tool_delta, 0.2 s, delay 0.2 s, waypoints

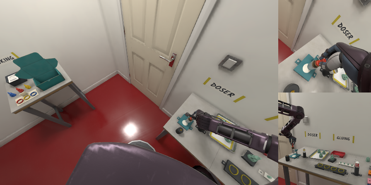R 373 628 206, 0 100 1, 66 0 75, 4, tips 13 30 104, 21 45 105, 4 47 105, -8 34 48, -18 34 43. Base. Camera 785, 0 84 55, 100 0 0

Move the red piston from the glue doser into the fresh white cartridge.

R500500497500500500496t502519492i496491495m500489494r500500501l500500500 B500500500
